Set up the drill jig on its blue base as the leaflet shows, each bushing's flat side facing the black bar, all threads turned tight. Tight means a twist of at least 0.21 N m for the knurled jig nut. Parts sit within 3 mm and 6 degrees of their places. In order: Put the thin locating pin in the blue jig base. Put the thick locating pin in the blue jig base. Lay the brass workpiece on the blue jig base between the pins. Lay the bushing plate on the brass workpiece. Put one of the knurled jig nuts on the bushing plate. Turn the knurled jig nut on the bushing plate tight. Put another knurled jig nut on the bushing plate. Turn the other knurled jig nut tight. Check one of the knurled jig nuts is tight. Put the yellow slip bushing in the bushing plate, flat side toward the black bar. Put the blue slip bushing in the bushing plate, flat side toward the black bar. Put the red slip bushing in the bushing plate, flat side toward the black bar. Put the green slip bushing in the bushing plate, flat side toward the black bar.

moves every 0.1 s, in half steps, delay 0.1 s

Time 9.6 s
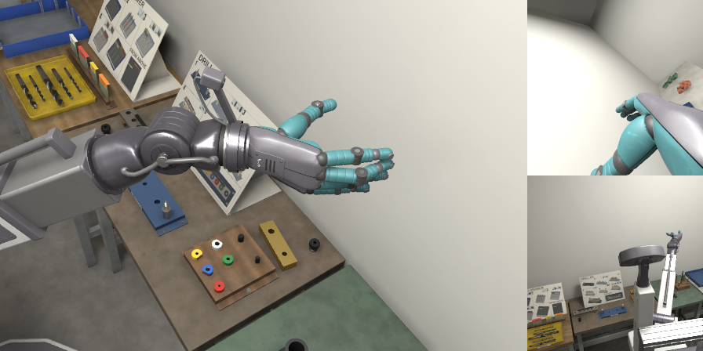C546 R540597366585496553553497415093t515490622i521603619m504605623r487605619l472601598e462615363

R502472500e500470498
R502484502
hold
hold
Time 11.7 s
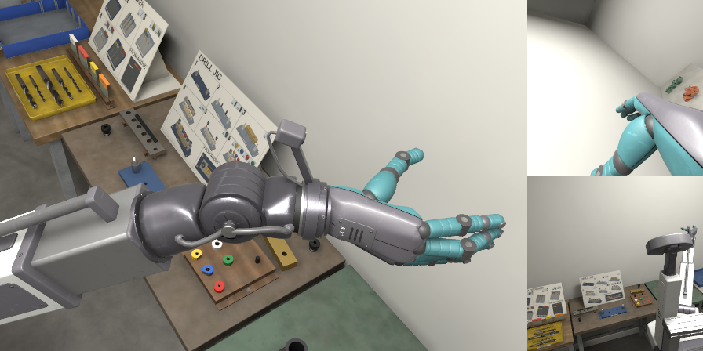C546 R561592336585496553553497415093t515490622i521603619m504605623r487605619l472602598e483611333

hold
hold
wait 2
Ri499500500m500491501r500497501
Ri497500500m500472498r500478503l501490505
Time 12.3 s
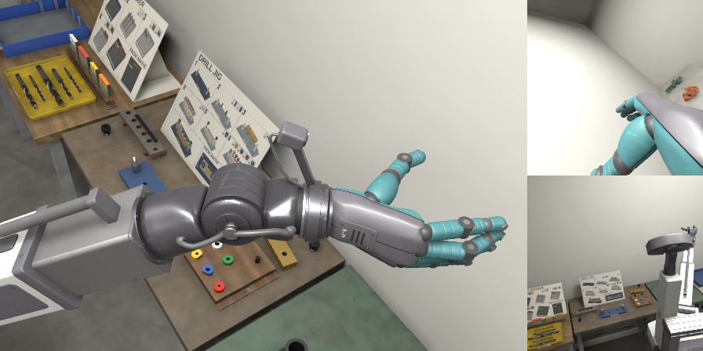C546 R562592336585496553553497415093t515490622i521603619m504603623r487605620l472602598e483611333

Ri495500500m501447483r501450493l503466506
Rm502445468r503435467l507442491
Rm502463468r503454460l508447472
Ri499500500r502478467
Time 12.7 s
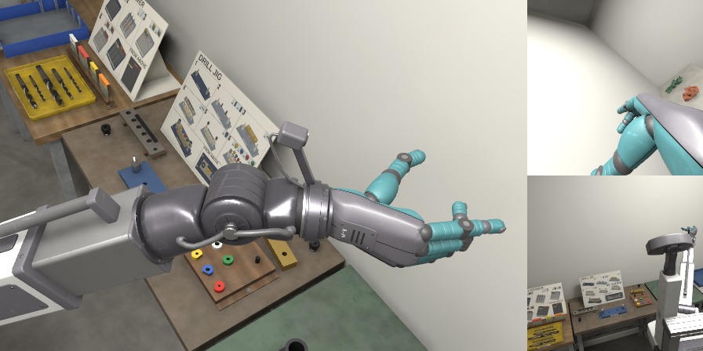C546 R562592336585496553553497415069t515490622i516603619m505545601r489542602l478554600e483611333

Rm501495491r501495489l504488479
Rr501499497
R499504506496500499500t500503500i500498501r501499497l502498494
R491516520485500496500t500506500i499495502r500499496
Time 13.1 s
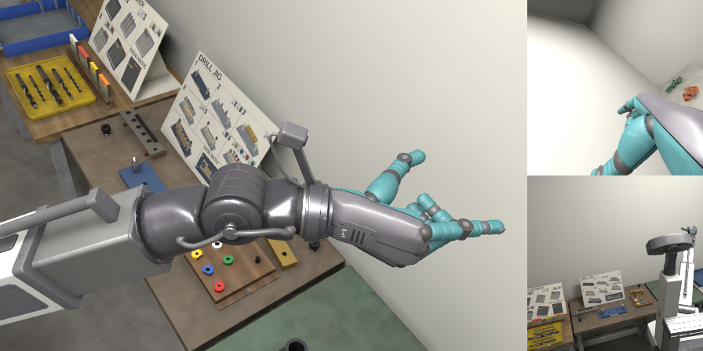C546 R562592336585496553553497415065t515490622i516603619m506536587r491532582l481533573e483611334

R482534537469500495500t500509500i499492502
R472556557445500496500t500510500i500491502
R468570568427498501500t500510500i500490502
R468572568420492508500t500511500l501500500
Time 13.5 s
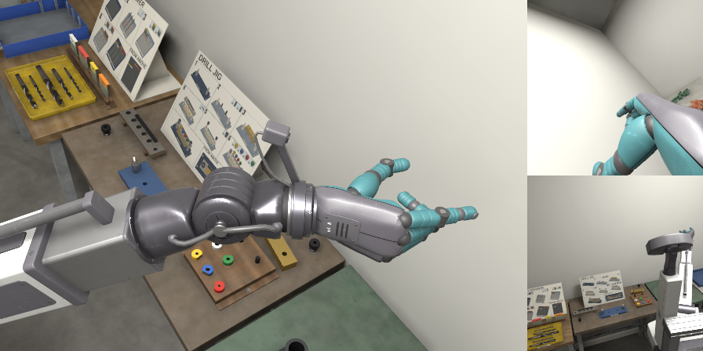C546 R557601345585509552552471420049t515501622i515594621m507536587r491531579l481532571e477620340

R471572563419486515500t500510500i500495501
R473570561420480521500t500508500i500494501
R475570561423474524500t500506500i500492501
R476576567421466526500t500505500i500490501
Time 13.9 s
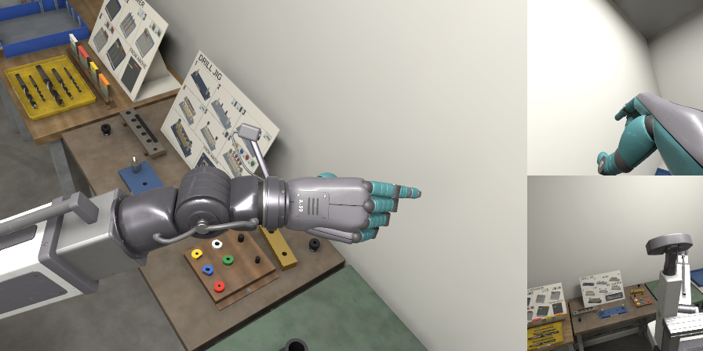C546 R550617357577547544564440452034t515512622i515585623m507536587r491531579l482532570e472624344

R475586573421458526500t500505500i500489500
R475594573427450524500t500505500i500491500
R473598575436444516500t500505500
R473602573444442507500t500506500i500494500
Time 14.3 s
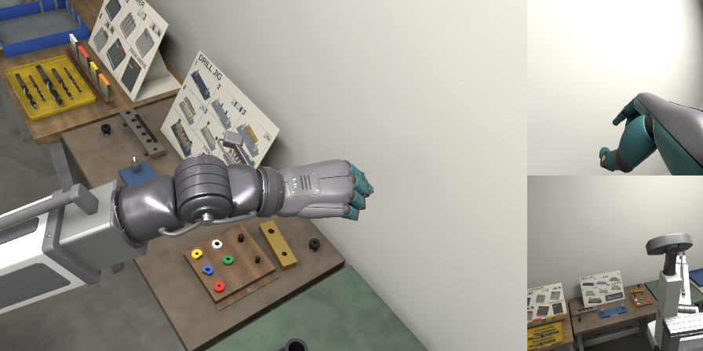C546 R544636371555578529580441507021t515519622i515573623m507536587r491531579l482532570e473626348

R471606571455440497500t500506500i500494500
R470608569464440487500
R470608569470442476500t500504500
R470610565473446468500i500499500
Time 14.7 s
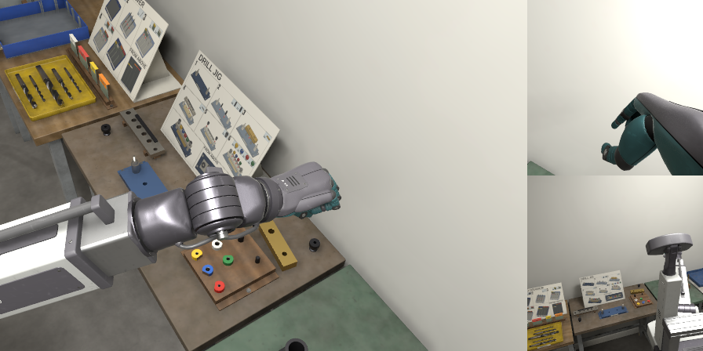C546 R538658386549584524564447556012t515525622i515567623m507536587r491531579l482532570e474641352

R469612561476448461500t501507498i501492499m500500499r500500498l501500499
R470612557475452459500t500502500i500499500m499500500r500500499l500500501
R470614557475456459500t499501500i499502500l500500501
R470616557473460460500
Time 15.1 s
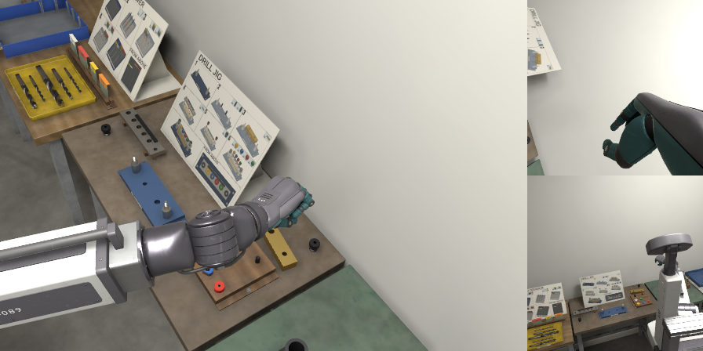C546 R532681399562574528525449582006t516529622i516563622m506536587r491531578l482532570e472662355

R470618555471462460500
R472618551468466466500m501500500
R473618549467470471500
R475618546466472477500
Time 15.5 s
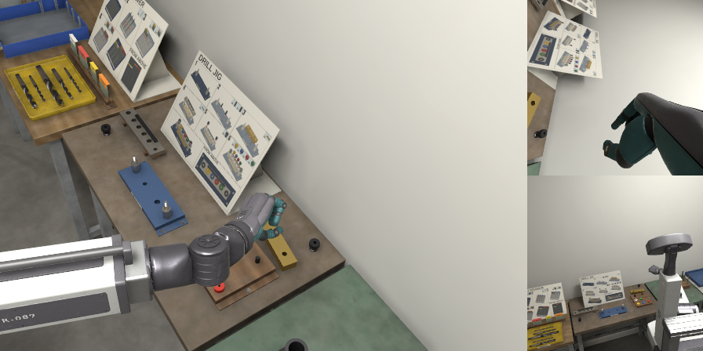C546 R526705410573562530490466593007t515529622i515566623m506536587r491531578l481532570e471681362

R477620544467476483500
R480622540470478489500
R481622535472482492500
R484618529477486495500
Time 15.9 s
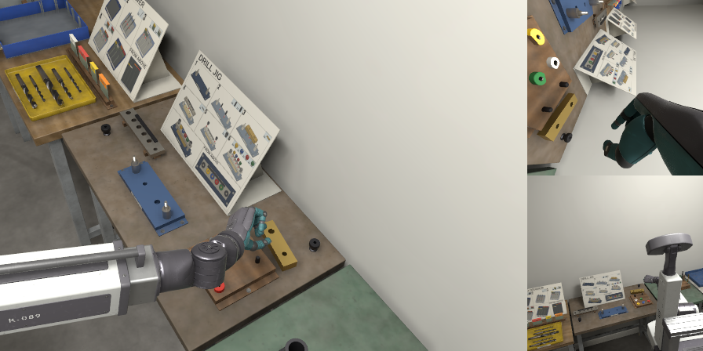C546 R521730419575559529471490595008t515529622i515566623m507536587r491531578l481532570e471697371

R489606522484490499500
R492586513490494502500
R497558507
R500528502
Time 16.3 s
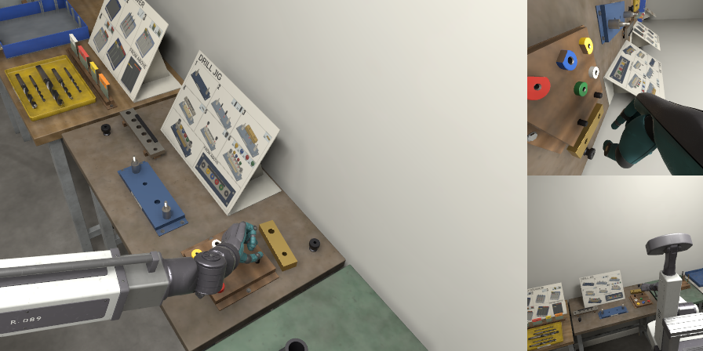C546 R518751423575561528465500594008t515529622i515566623m507536587r491531578l481532570e471709375

R500508500500500500500
hold
hold
hold
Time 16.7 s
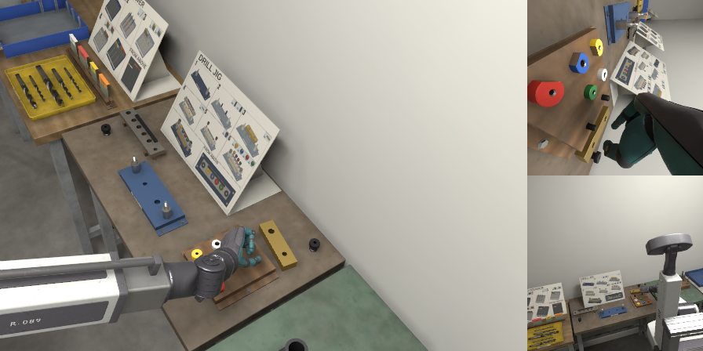C546 R518753423575560528465500594008t515529622i515566623m507536587r491531578l481532570e471710375

hold
hold
R504500499
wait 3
R507518507500498500500
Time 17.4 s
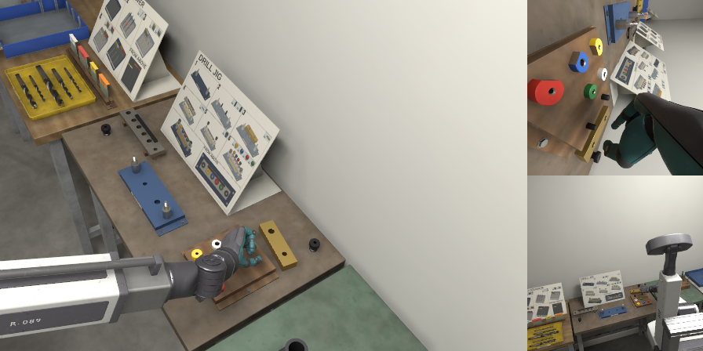C546 R518753423575561528465500594008t515529622i515566623m507536587r491531578l481532570e471710375

R513538516
R513546516
R507542509500498500500
R505534503
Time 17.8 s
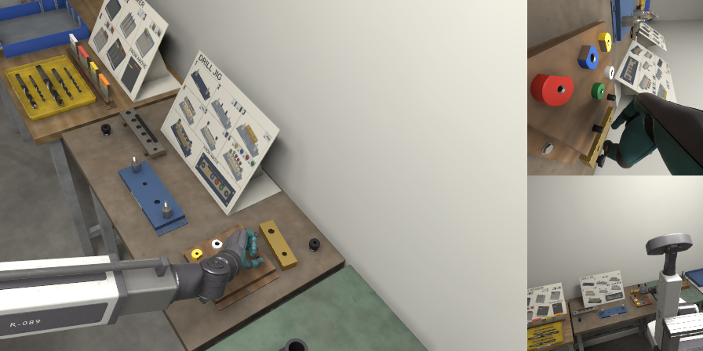C546 R520760426574561528464500593008t515529622i515566623m507536587r491531578l481532570e474717377

R502522502t500502500i500498500
R500512500t500505500i501495499
R500506500i501495499
R502502500t500505500i500498500
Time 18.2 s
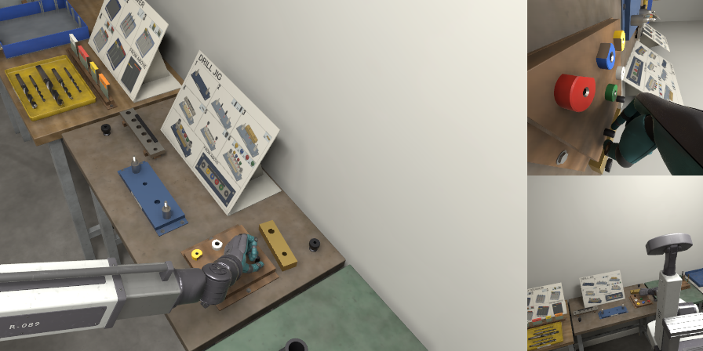C546 R520764426574560529464500593003t515532622i516563622m507536587r491531578l481532570e475720377

Rt500504500
Ri500497500
Rt501507498i501498499m500500499r500500499l501500500
Rt502514495i502489497m500499496r500499496l501500497
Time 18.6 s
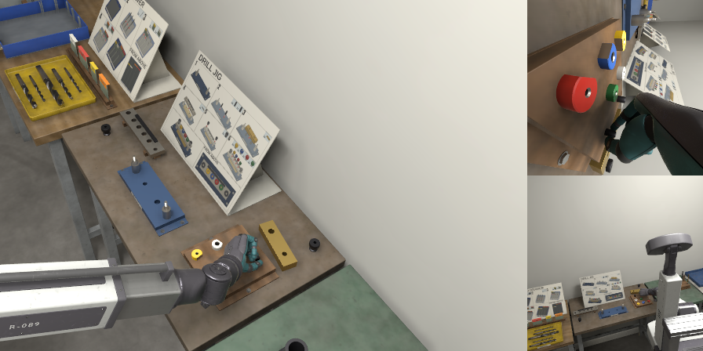C546 R520764426574560529464500593000t515536622i516561622m507536587r491531578l481532570e475720378

Rt503521492i503483495m500498496l502499496
Rt502517493m500498496r500499496
Rt502518492i503482494m500498496r500499496l502500496
R502498500i502482494m500498496r500499496l502500496
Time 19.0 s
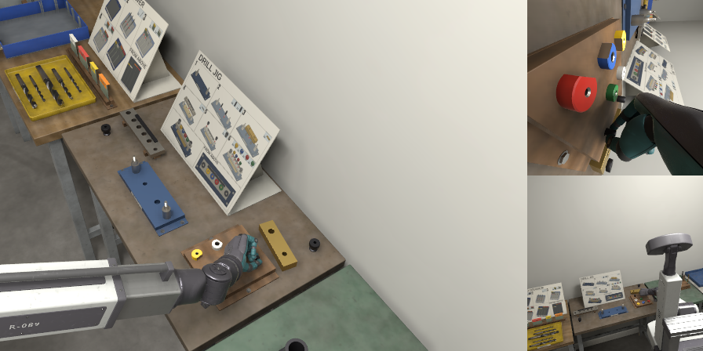C546 R520764426574560529464500593000t515539621i517560622m507535583r491530575l483531566e475720378

R502478500t502519492i502481494m500499496r500499496l501500496
R500456500m500499496r500499496l501499496
R494438503m500499496r500499496l500499496
R483432507500498500500t503521491m500499496r500499496
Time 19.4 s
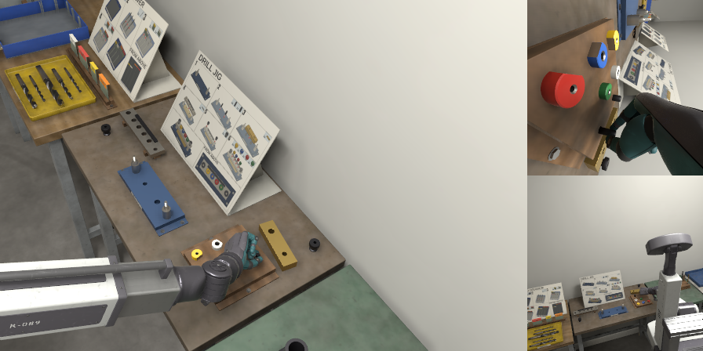C546 R520758426574561529464500593000t514538622i517559622m506534578r492529570l483531561e474713378

R456440517498492502500t504522490m500499496r500499496l500500498
R425450528498488502500t505522490m500499496r500500496l501501498
R404464535498482502500i502484495m501499496
R391478543499478504500
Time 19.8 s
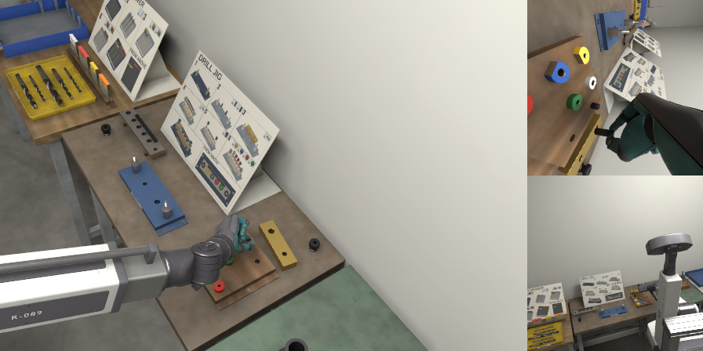C546 R506745432571562534456501590000t514538622i517558622m507532573r492528566l483531557e464703380

R393490551499478504500m500500497r500500497
R394496561500478502500
R397502569500476502500
R403506576500476502500t506522490l500500501
